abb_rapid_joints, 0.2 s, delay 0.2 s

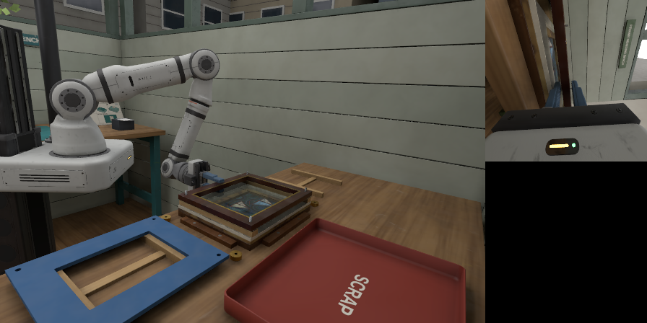R joints -16 66 135 -118 100 109, 491 -80 56, 71 -70 -1, 0 -1 100, 21. Torso joints 521. Base. Camera 466 -892 351, 11 96 -26, 99 -10 5
MoveAbsJ [-15.8,66.5,134.9,-118.0,100.1,108.9], vmax, fine, tool0;
g_MoveTo 21.2;
Set_torso [520.9];
Set_base [0.0,0.0,0.0];

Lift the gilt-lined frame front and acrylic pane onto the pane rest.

MoveAbsJ [-15.8,66.7,134.7,-117.9,100.3,109.1], vmax, fine, tool0;
g_MoveTo 0.2;
